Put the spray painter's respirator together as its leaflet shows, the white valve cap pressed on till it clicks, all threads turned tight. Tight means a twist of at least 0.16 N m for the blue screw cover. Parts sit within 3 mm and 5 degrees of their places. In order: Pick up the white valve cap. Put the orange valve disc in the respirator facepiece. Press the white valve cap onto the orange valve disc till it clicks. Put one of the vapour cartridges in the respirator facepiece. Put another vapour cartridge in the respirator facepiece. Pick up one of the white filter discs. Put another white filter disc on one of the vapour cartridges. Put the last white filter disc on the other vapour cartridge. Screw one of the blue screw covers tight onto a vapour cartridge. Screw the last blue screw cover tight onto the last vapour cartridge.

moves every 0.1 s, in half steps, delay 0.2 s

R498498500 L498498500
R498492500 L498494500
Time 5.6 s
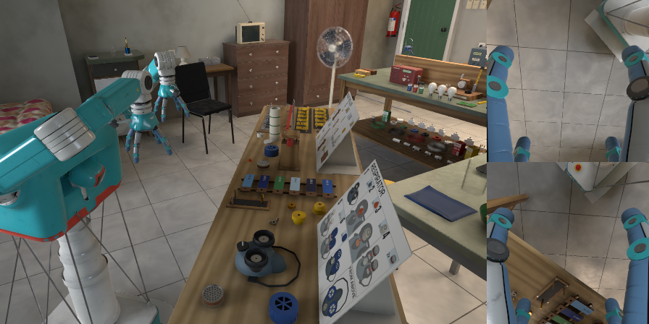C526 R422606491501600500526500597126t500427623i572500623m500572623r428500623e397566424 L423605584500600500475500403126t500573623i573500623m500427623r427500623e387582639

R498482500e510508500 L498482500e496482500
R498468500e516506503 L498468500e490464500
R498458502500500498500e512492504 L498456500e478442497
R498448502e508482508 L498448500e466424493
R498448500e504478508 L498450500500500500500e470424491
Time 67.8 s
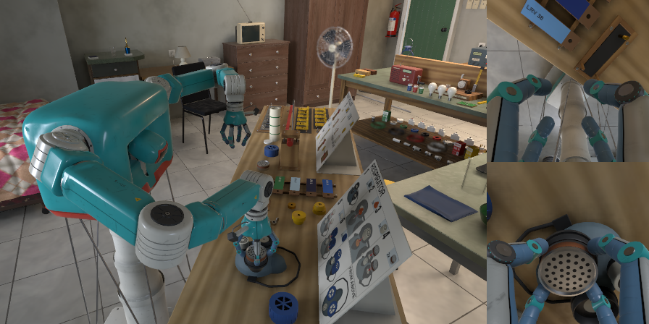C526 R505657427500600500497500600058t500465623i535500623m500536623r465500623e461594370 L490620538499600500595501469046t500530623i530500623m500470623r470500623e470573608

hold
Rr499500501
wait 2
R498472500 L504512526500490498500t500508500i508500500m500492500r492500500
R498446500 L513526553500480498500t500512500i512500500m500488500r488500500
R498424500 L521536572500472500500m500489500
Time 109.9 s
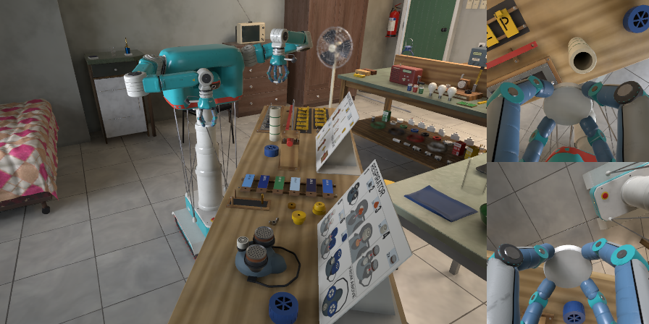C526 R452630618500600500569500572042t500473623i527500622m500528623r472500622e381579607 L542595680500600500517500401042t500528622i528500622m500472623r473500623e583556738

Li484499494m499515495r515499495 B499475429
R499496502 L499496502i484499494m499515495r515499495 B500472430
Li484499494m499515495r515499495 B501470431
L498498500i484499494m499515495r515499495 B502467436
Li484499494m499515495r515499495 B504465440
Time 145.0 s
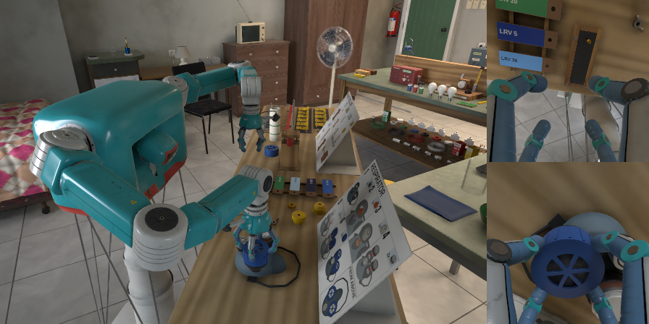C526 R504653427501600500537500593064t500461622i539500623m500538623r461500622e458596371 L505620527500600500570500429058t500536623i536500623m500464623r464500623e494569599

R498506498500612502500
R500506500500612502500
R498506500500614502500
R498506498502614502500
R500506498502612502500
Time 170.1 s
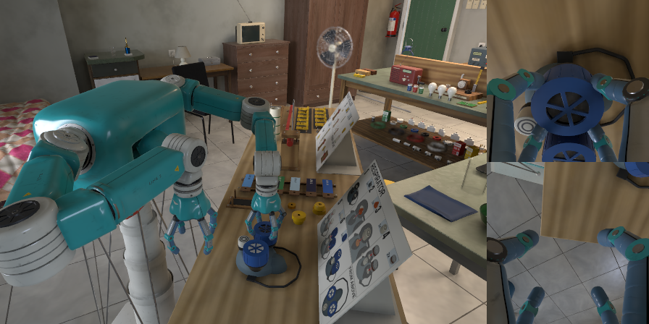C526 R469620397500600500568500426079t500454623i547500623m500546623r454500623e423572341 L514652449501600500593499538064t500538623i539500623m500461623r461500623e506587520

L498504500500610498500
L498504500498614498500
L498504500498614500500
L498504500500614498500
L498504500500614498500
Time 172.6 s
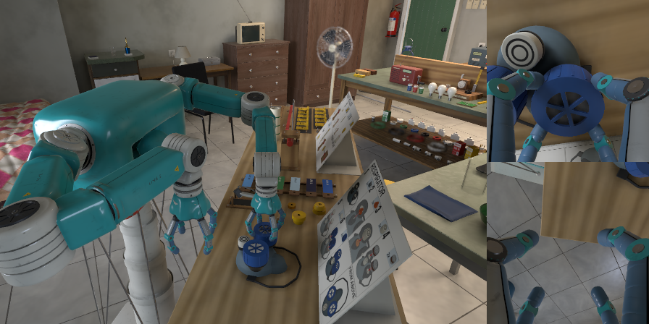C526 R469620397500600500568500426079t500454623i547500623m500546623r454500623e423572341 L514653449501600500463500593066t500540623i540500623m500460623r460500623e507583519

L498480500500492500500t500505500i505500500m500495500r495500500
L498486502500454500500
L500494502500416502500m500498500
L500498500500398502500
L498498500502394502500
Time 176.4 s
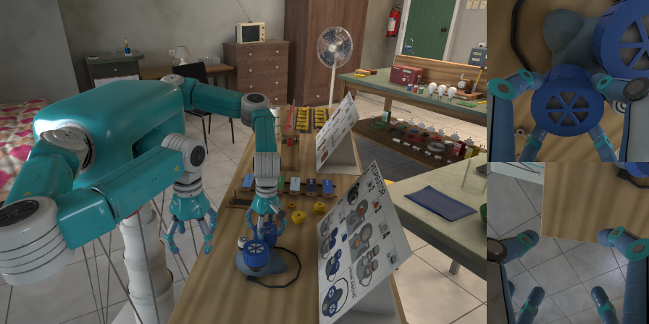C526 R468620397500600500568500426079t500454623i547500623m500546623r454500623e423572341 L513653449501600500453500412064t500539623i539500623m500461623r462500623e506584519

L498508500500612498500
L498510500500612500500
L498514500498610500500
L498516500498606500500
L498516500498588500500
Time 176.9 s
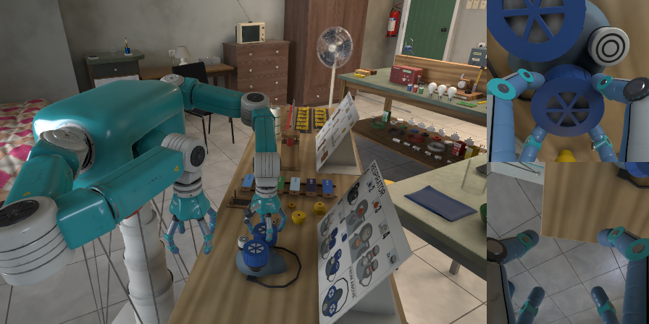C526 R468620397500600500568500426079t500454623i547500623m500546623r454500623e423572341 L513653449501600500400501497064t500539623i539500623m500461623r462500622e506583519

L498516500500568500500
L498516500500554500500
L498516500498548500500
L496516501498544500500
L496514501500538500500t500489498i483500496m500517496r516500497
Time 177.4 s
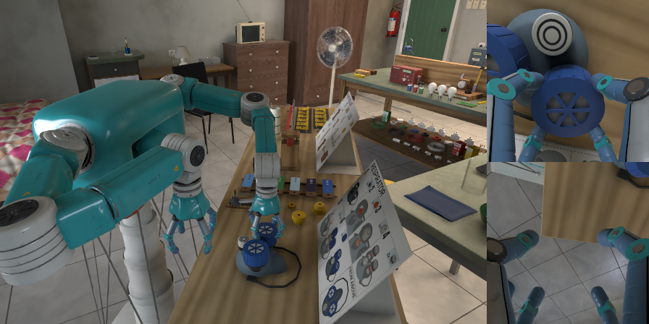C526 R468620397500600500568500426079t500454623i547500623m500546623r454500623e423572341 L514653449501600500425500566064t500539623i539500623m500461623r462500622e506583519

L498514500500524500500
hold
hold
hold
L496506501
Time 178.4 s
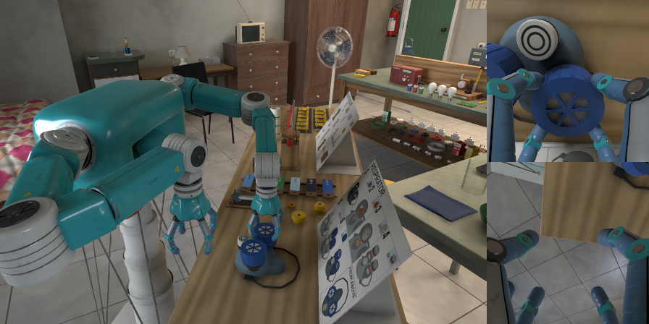C526 R469620397500600500568500426079t500454623i547500623m500546623r454500623e423572341 L514653449501600500444501583065t500539623i540500623m500460623r461500623e507583519

L498498500t500505500i503500500m500497500r496500500
Lt500505500i505500500m500495500r495500500
hold
Lm500498500
hold
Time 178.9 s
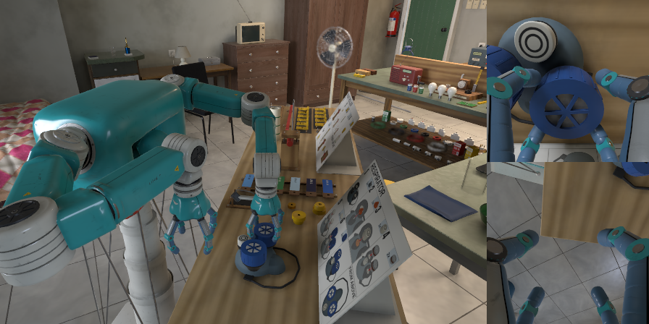C526 R469620397500600500568500426079t500454623i547500623m500546623r454500623e423572341 L513654449501600500445500583076t500545623i544500623m500455623r456500623e507583519

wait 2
L498470500
L500440500
L500416502
L497402505
L489400517502494500500
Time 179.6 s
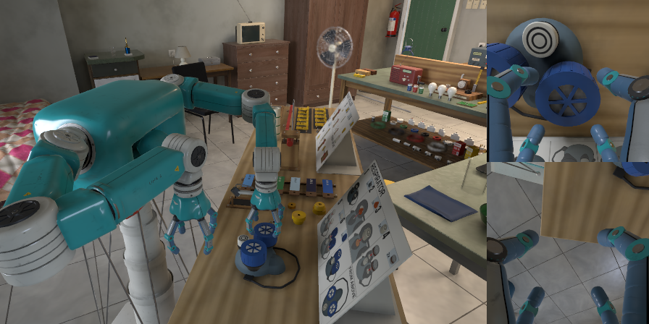C526 R469620397500600500568500426079t500454623i547500623m500546623r454500623e423572341 L513647449501600500445501583078t500546623i546500623m500454623r454500623e507579520

L479408534502486500500
L466434559500476502500
L453462581500466502500
L450484594500462502500
L454494595502460502500
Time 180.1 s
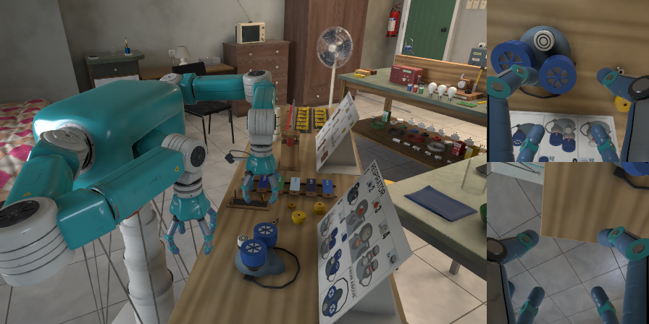C526 R469620397500600500568500426079t500454623i547500623m500546623r454500623e423572341 L509624456501600500436500577078t500546623i546500623m500454623r454500623e510565529

L472498593502460502500
L489500587500462502500
L491510568500472502500
L486518544502482502500
L488514519
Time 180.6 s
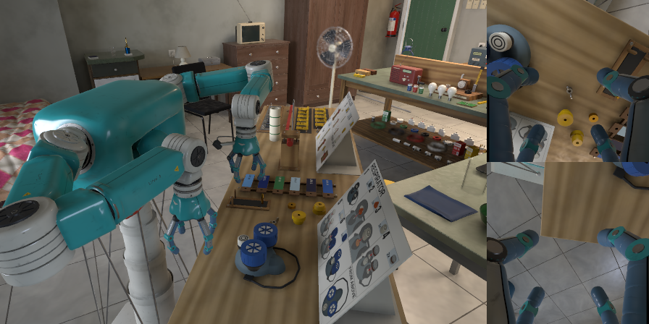C526 R469620397500600500568500426079t500454623i547500623m500546623r454500623e423572341 L500622481500600500413500548078t500546623i546500623m500454623r454500623e512562553

L495502505500498500500
L498498500
hold
hold
hold
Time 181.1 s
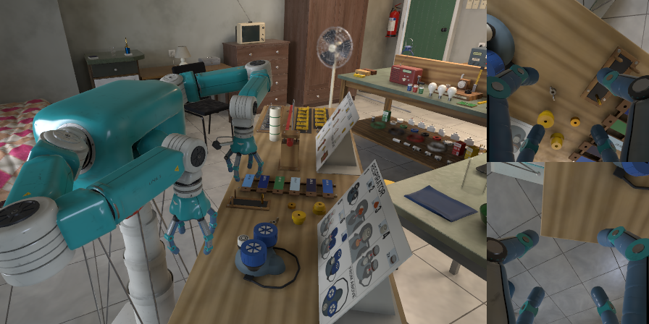C526 R469620397500600500568500426079t500454623i547500623m500546623r454500623e423572341 L498625487500600500409500541078t500546623i546500623m500454623r454500623e511563558

hold
hold
hold
hold
hold
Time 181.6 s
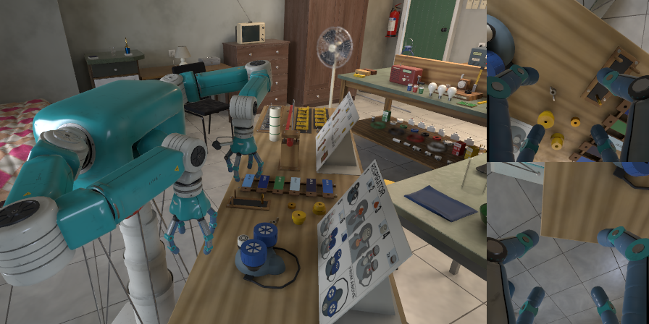C526 R469620397500600500568500426079t500454623i547500623m500546623r454500623e423572341 L498625487500600500409500541078t500546623i546500623m500454623r454500623e511563558

hold
hold
hold
hold
hold
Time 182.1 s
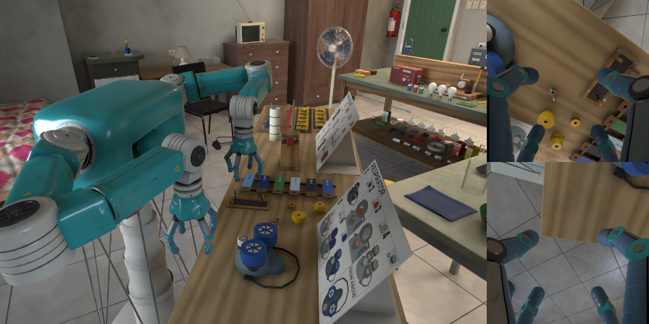C526 R469620397500600500568500426079t500454623i547500623m500546623r454500623e423572341 L498625487500600500409500541078t500546623i546500623m500454623r454500623e511563558

done
